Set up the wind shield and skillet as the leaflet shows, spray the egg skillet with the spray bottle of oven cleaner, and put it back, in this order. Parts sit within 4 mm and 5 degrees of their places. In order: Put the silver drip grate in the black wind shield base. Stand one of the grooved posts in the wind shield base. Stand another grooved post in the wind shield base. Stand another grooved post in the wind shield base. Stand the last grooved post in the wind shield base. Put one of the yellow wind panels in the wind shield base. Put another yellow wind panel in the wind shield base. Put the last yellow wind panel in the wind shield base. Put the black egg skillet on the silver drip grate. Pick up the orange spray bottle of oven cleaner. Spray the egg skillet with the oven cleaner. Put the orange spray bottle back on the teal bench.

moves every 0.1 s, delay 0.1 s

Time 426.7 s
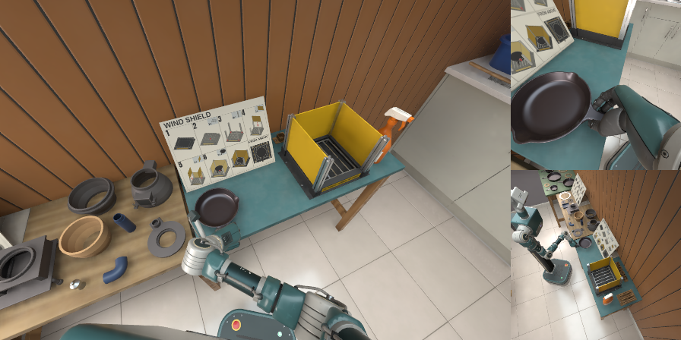C552 R472682322473588539590509543009t514537625i522569625m504554625r489538559l479538555e534633253

R500475501r502499499e509494518
R501469501t505525490i500483495r503499499e509494517
R510462504e514496510
R521459510t503525490r501500500e520497508
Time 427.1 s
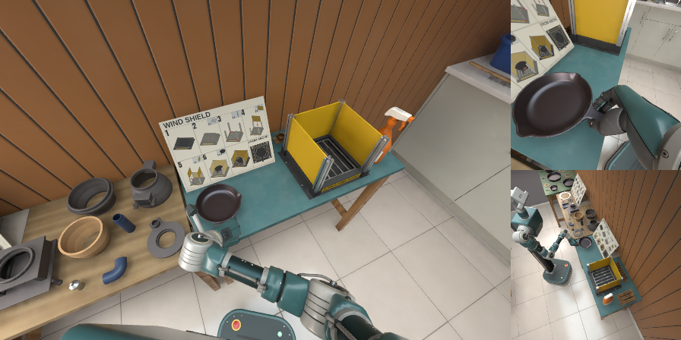C552 R472672322473588539590509543009t516538625i521570626m504554625r492537558l479538554e536631258

R531458517503499501500t502525489r499501500l500500501e527495510
R536461521e532493512
R539461522503499501500e533490513
R539461522504499501500e532489512
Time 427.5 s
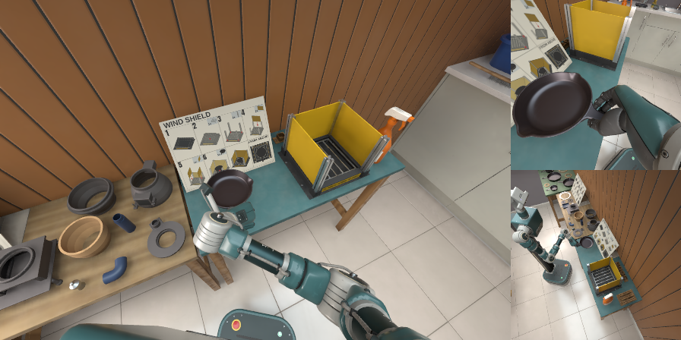C552 R487654331472588538589509544009t516538625i521570626m504554625r491538558l479538554e549628264

R538461521e531488511
R538461521503499500500e530487511
R537461521503499500500e529486511
R537461522503499501500e529485510
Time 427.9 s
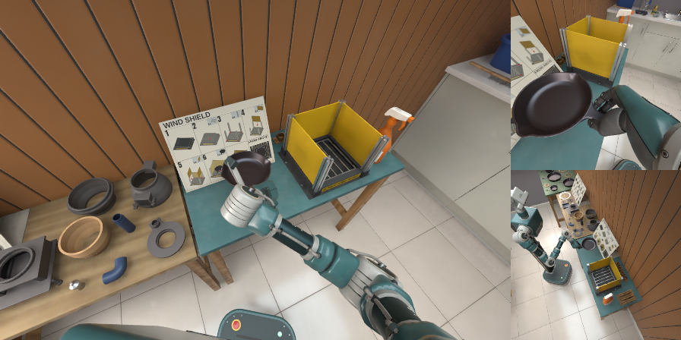C552 R503639340471588539589509546009t516538625i521570626m504554625r491538558l479538554e561622269

R537461522503499501500e528484509
R538462521504499501500e528483508
R539463521504499500500e528482507
R540465522503499500500e527481506
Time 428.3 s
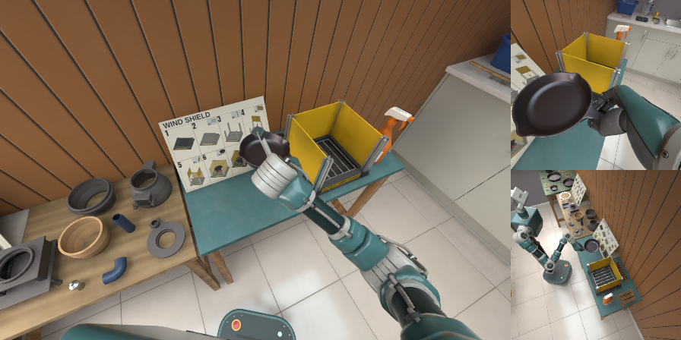C552 R519624349470587540588509547009t516538625i521570626m504554625r491538558l479538554e572615273

R542470523503499501500e527482502
R545478524504500501500e528484497
R549486524e528486493
R550491524e526487491
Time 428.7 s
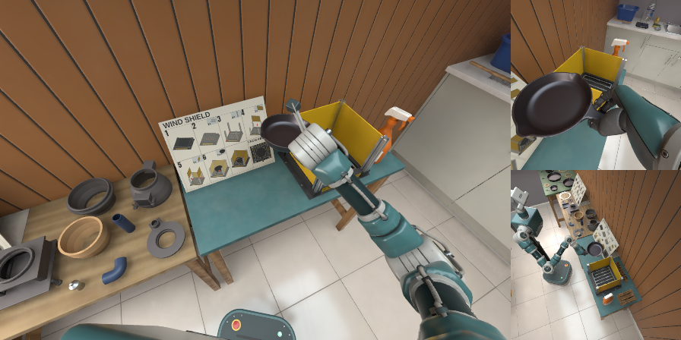C552 R539615360469586540587509548009t516538625i521570626m504554625r491538558l479538554e582608273

R550495523e523488490
R550497524e520488491
R551498524e518488493
R551497524e515488496
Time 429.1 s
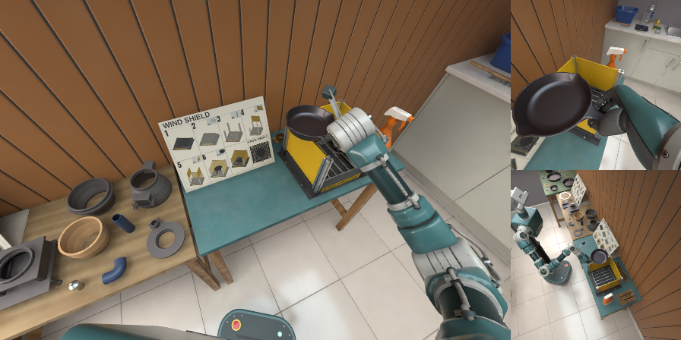C552 R560614370469586540587509548009t516538625i521570626m504554625r491538558l479538554e590602271

R551497524e513488498
R549499523503500500500
R544508520
R535520516
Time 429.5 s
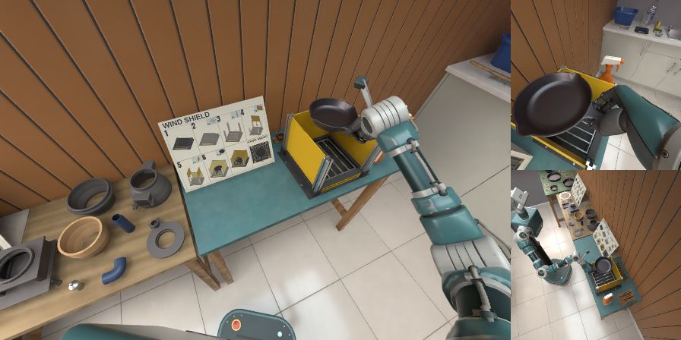C552 R579615379469586540587509548009t516538625i521570626m504554625r491538558l479538554e594598271

R520533509502500500500
R506541503
R498545499501500500500
R497545498t503524489r499499501e492513496
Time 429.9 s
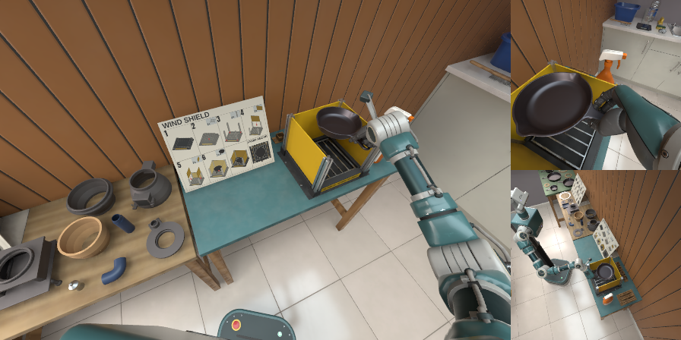C552 R587632383469587539587509548009t516538625i521570626m504554625r491538558l479538554e592602269

R497545498r498499501e491512497
R498545498502500500500t502524489r498499502l501500500e490512499
R498544498
R498541498502500500500t501524490r500500501
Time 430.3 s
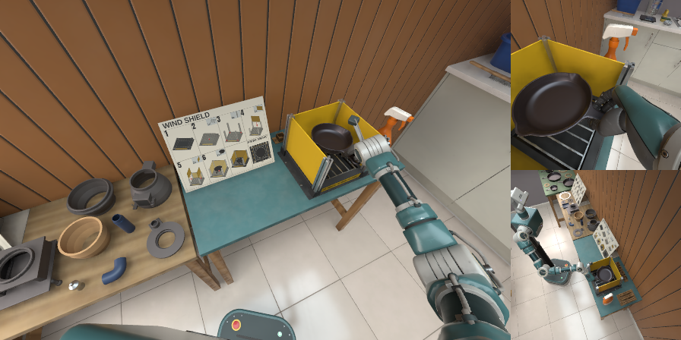C552 R587652383470587538587509548009t517539625i521570626m504554625r489537559l479538555e588607268

R497532498t500524490r500501501l501500499
R498520498502501500500
R499511498
R499508498
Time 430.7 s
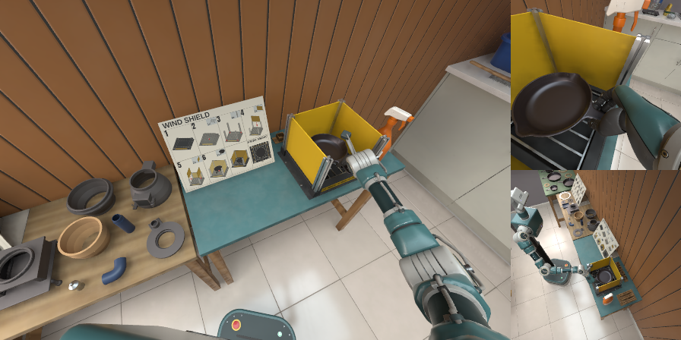C552 R587664383471588538587508548009t516538625i521570626m504554625r489537559l479538554e584610268

R498506498502500501500
R498505498
R499501499503500501500
hold
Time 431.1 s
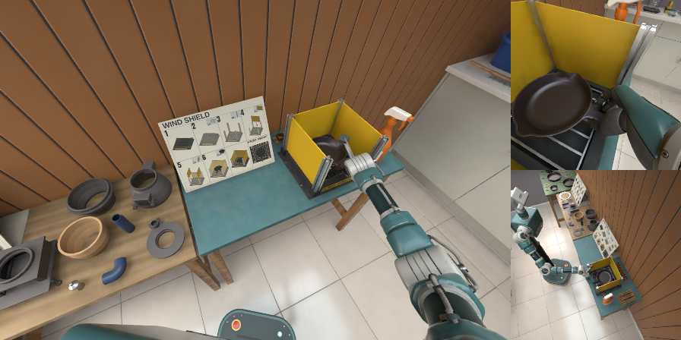C552 R586667383470588538587509548009t516538625i521570626m504554625r489537559l479538554e583610269

hold
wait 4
R498496498
hold
R499496499
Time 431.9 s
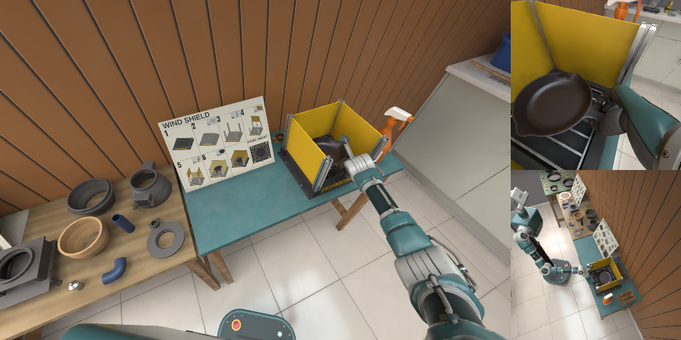C552 R586667383470587538587509548009t516538625i521570626m504554625r489537559l479538554e583611269

hold
R499496499503500501500
R499499497503499499500
R500504494503497496500
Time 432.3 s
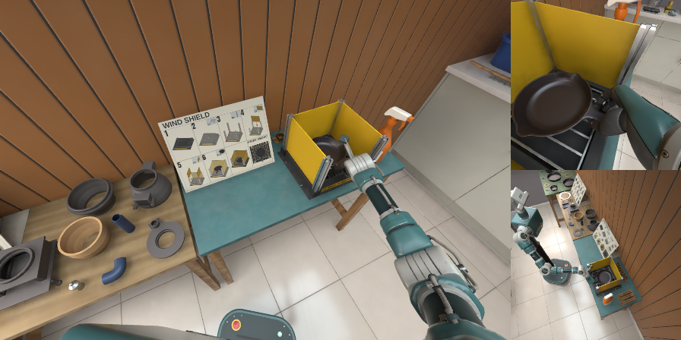C552 R586667383470587539587509548009t516538625i521570626m504554625r489537559l479538554e583611268

R500508494503496496500
R499509496
R499506498t503524490r501500500l501500500
R498501498502500500500
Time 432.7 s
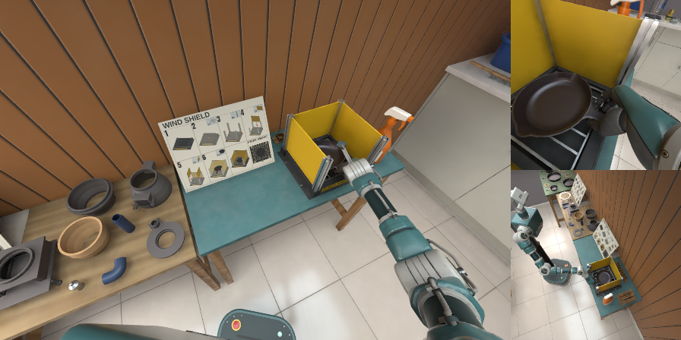C552 R587671381473588538586504551009t516538625i521570626m504554625r489538559l479538554e582612267

R499497498t502524490r502500499
R499497498t501524490
Rr501501499l500499500
Rt498488499i500510500m500507499r499501499
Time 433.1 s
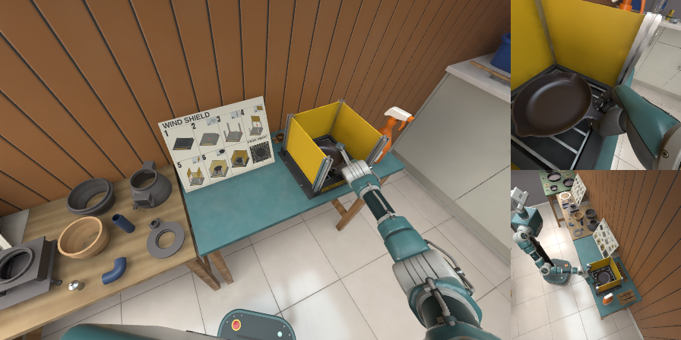C552 R587672381474589538586503551009t516538625i521570626m504554625r491538558l479538554e582612267

Rt500486499r498500500
Rt503486499i499511500m500507499r497499501l500501500
Rt502481499i500510500m501507499r499499501
R499503499498500499500t500489500i500502500m501507499l501501500
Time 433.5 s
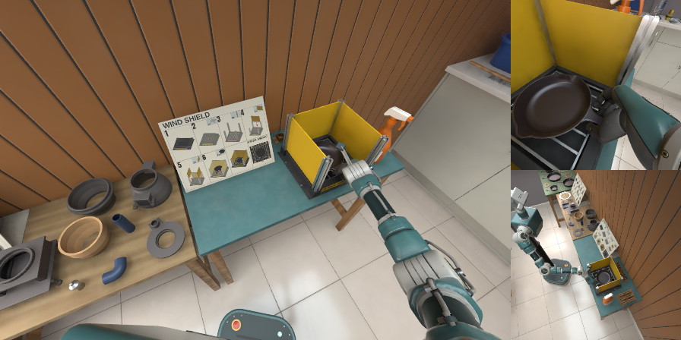C552 R587671382473588539586503551032t517525624i520581626m504563625r489538558l478537554e582612267

R499503499t498496501i501498500m501507499r501500500
Rt498502501m500508501l501500500
Rt499504501m499504502
R499499498m499502501
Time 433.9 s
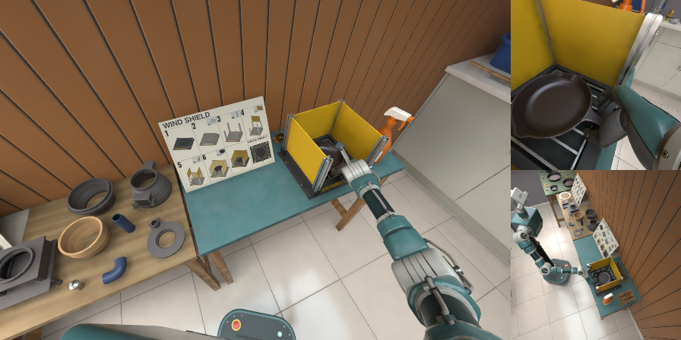C552 R587672382474589538586503551044t516517624i521581626m505571624r490538559l479538554e582612268

hold
Rt499501500
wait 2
R502490496
R505481492e515494492
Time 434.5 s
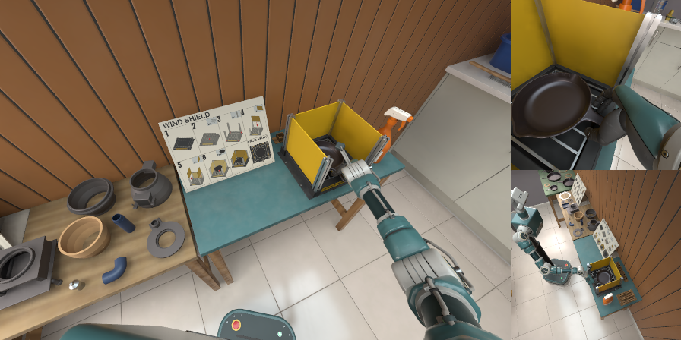C552 R587672382474589538586504551042t515520625i521580626m504573625r490538559l479538554e583612268

R507476489
R507475489
R507475490
R506477491
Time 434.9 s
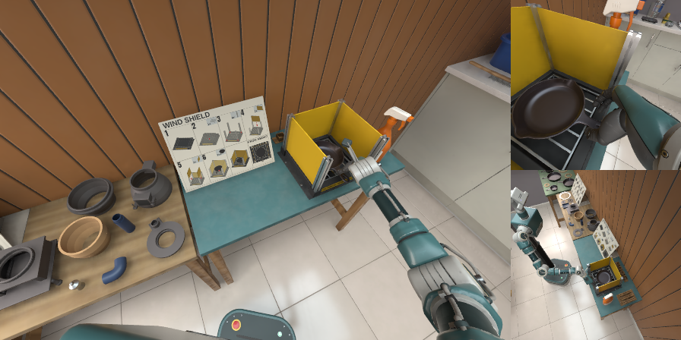C552 R590662378474589538586503551042t515520625i521580626m504573625r490538559l479538554e590609263

R504482492
R502487494
R501493496
hold
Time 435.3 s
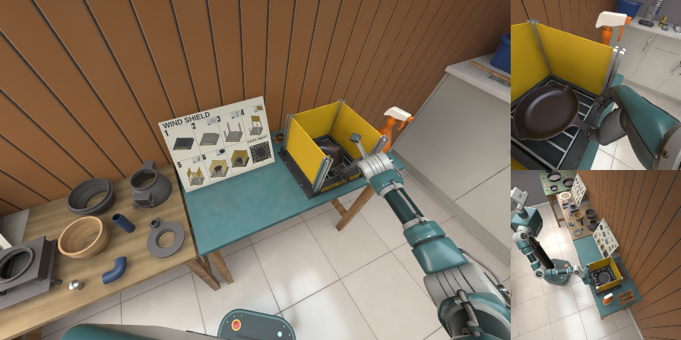C552 R592655375474589538586503551042t515520625i521580626m504573625r490538559l479538554e593608260

hold
hold
hold
R504494488
R510487475
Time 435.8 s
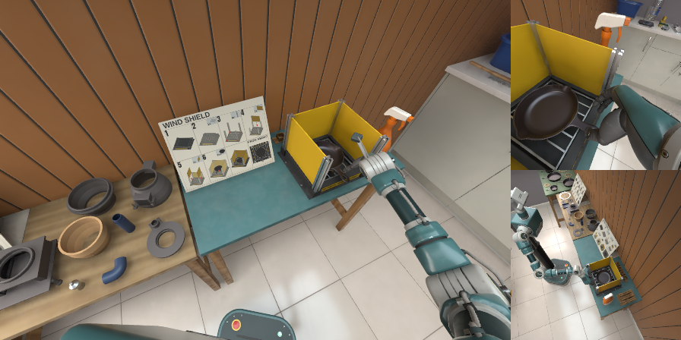C552 R593655373474589538586503551042t515520625i521580626m504573625r490538559l479538554e594608258

R513477464500499503500e528486467
R509470462500498506500e531480466
R494465473500496511500e524480476
R478463487499493515500
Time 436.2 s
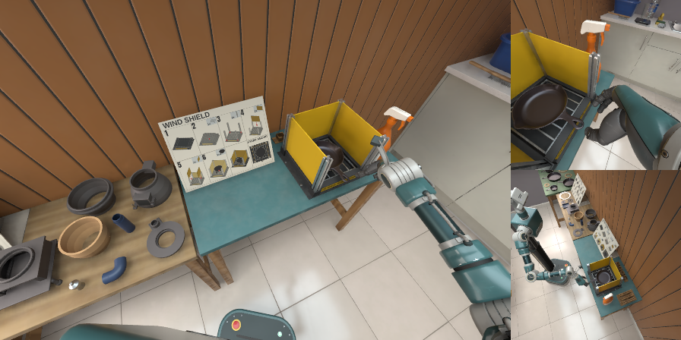C552 R595643360466586537584510554042t515520625i521580626m504573625r490538559l479538554e605601246

R469462497498492518500
R467462500498492519500
R467462500499492519500
R467462500499492519500
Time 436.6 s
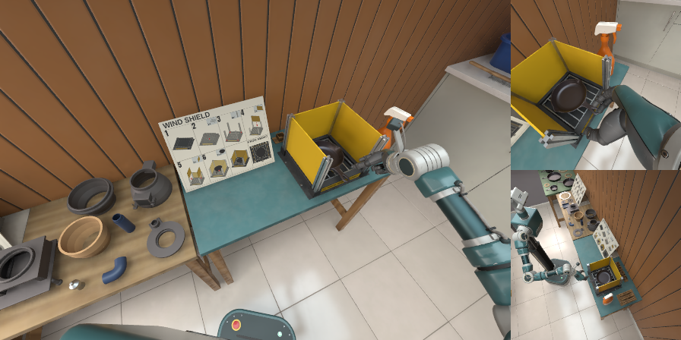C552 R582628359441575531572532562042t515520625i521580626m504573625r490538559l479538554e608597247

R467463500499492518500
R467464500499492518500
R467464500499493519500
R467464500499492519500
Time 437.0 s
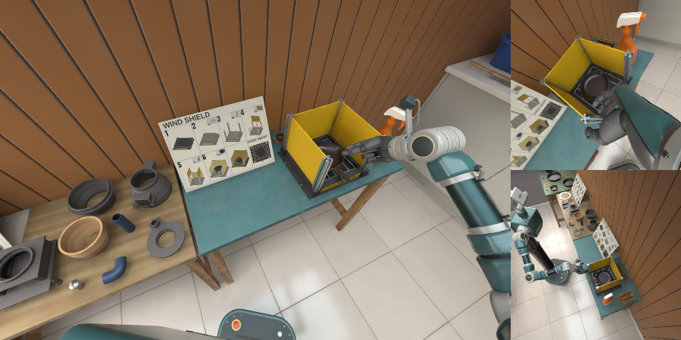C552 R567612359420556522554550568042t515520625i521580626m504573625r490538559l479538554e606597252

R467464499499492518500
R467464500499492518500
R467465500499493518500
R468467500499493517500
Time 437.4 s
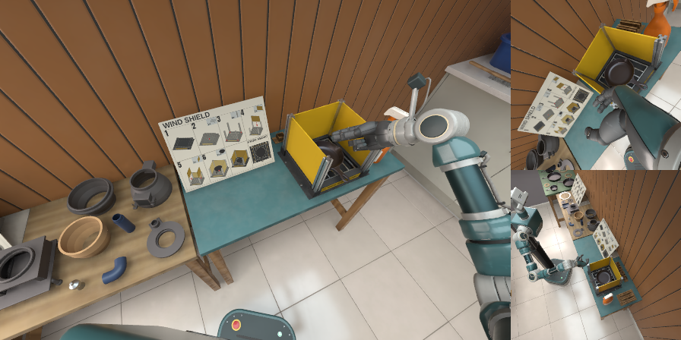C552 R553596359407534512531562572042t515520625i521580626m504573625r490538559l479538554e603598258

R473473499499494514500
R481480499499496510500
R489490499499498506500
hold
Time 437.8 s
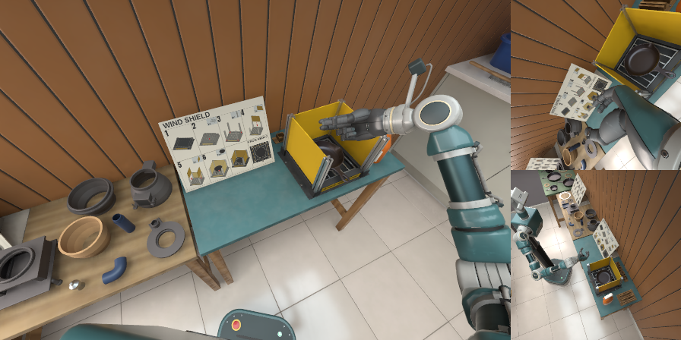C552 R545587359402519505517567572042t515520625i521580626m504573625r490538559l479538554e600599263

hold
R499499499
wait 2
R498500499
hold
R498501498
hold
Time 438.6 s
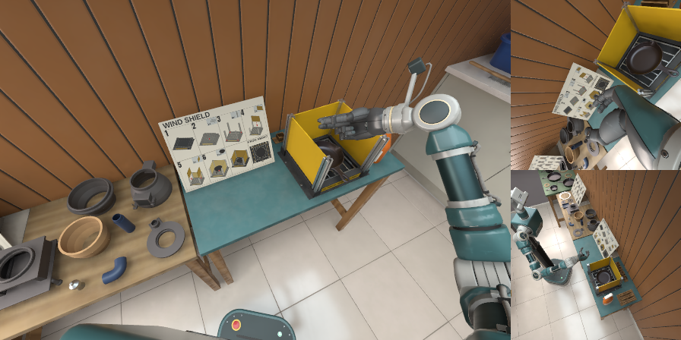C552 R545587359402518505516567572042t515520625i521580626m504573625r490538559l479538554e599599263

hold
R499499499
Rt500499500i500501500
Rt500492501i500508501m500505501r500498504l501499501
Rt500481501i500517501m500516502r500496524l502496514
Rt500473499i500518499m500526501r497525557l500505540
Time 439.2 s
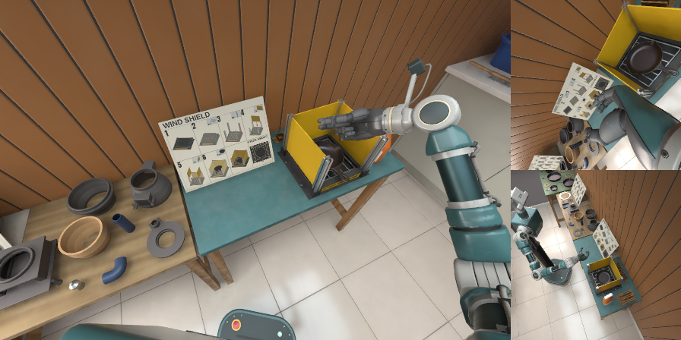C552 R545587358402518505516567572050t515516625i521586627m504576626r490536561l479537555e599599263

Rt500476497i500516497m500526499r495557558l495539551
Rm500518498r498565535l489567533
Rl492556509
Rr501518498l499528495
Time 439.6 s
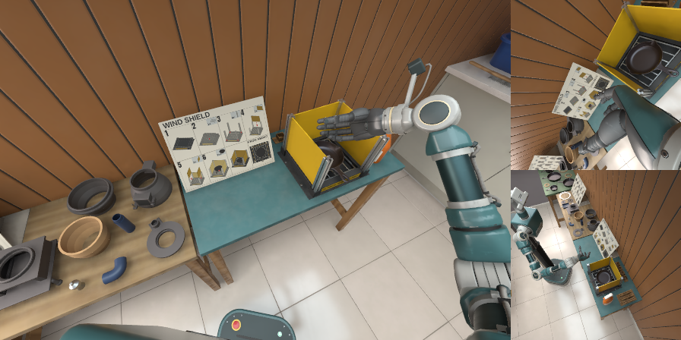C552 R545587358402518505516567573096t515489623i521605624m504605625r487592624l472586610e599599263

Rr500511498l501510495
Rl501507496
Rl500505497 B500499501
B501497502
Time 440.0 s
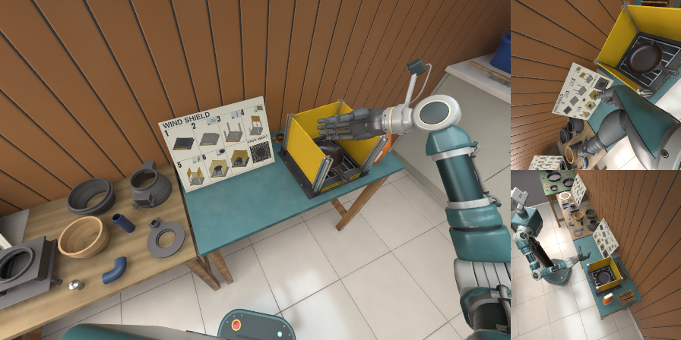C552 R545587358402518505516567573096t515488623i521606624m504606625r487606622l472602603e599599263

B501494503
B501492504
B501489505
B502487506
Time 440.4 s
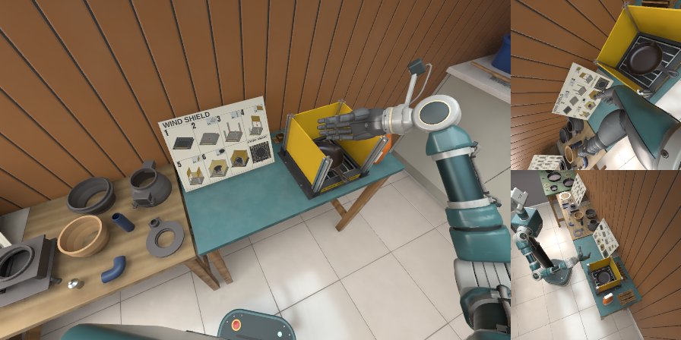C552 R545587358402518505516567572096t515488623i521606624m504606625r487607622l472602604e600599263

B503484508
B503482509
B503479510
B504477511
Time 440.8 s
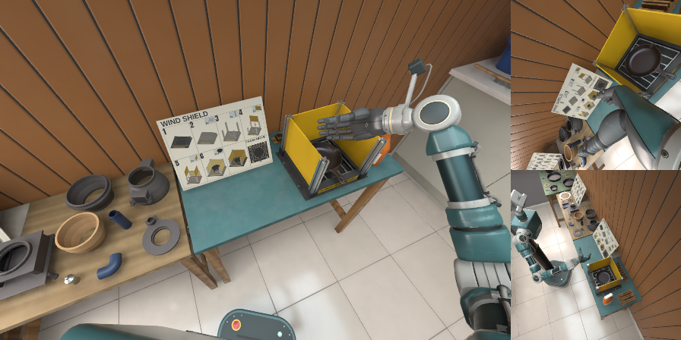C552 R545588359402518505516567572096t515488623i521606624m504606625r487607622l472602603e601599263

B504475513
B505473514
B505470515
B505468516
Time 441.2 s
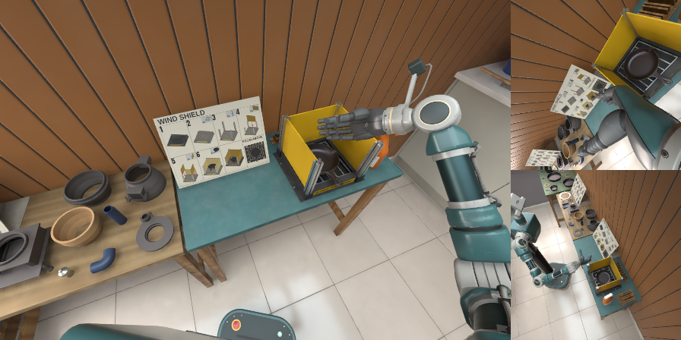C552 R545587359402518505516567572096t515488623i521606624m504606625r487607622l472603603e601599263

B505466517
B506464518
B507462519
B507460520
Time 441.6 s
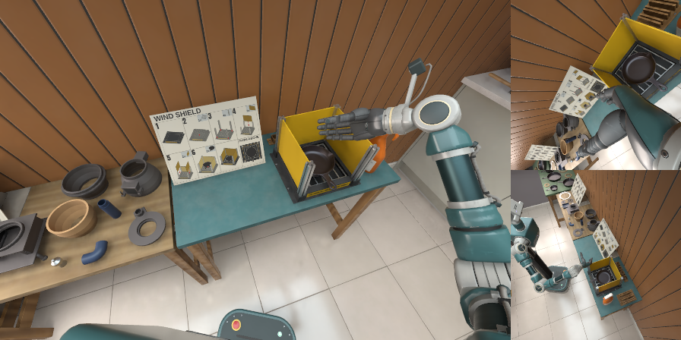C552 R545587359402518505516567573096t515488623i521606624m504606625r487607622l472603603e601599264

B507459520
B507457521
B508455522
B508453524
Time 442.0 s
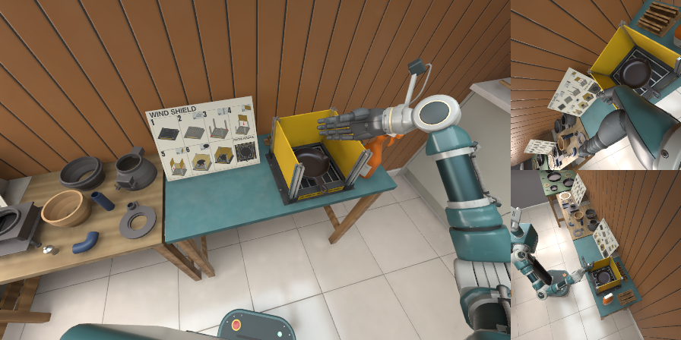C552 R545587359402518505516567573096t515488623i521606624m504606625r487607622l472603603e602599264

B509452524
B509451525
B509450525
B509449526
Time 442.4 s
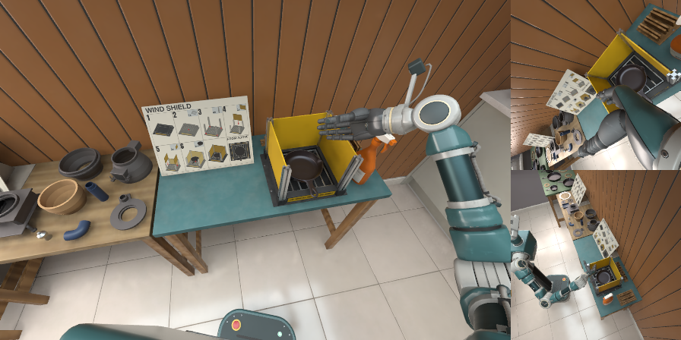C552 R545588359402518505516567572096t515488623i521606624m504606625r487607622l472603603e602599264

B509448526
B509446527
B510445527
B510445527
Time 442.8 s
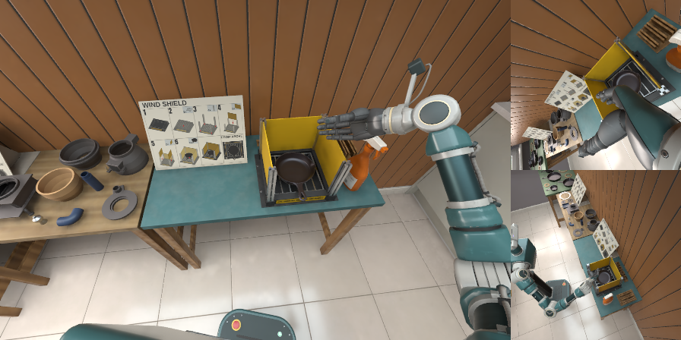C552 R545587359402518505516567573096t515488623i521606624m504606625r487607622l472603603e602599264

B510445528
B510444528
B510443528
B510443528
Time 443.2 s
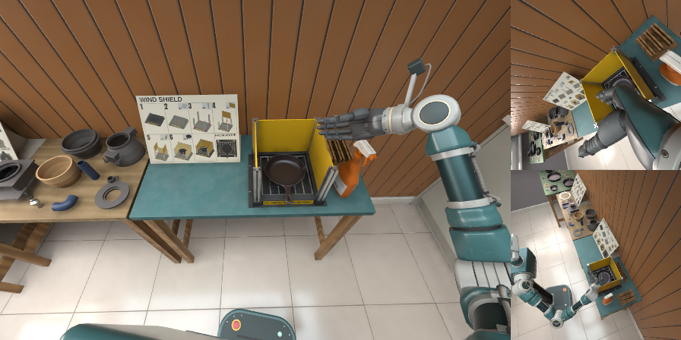C552 R545587359402518505516567572096t515488623i521606624m504606625r487607622l472603603e602599264

B510443529
B510443529
B510443529
B510444528
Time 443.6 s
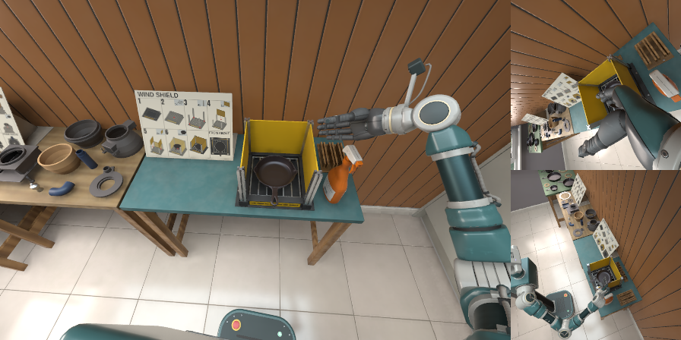C552 R545587359402518505516567572096t515488623i521606624m504606625r487607622l472603603e602599264

B511444528
B510444528
B510444528
B510445527
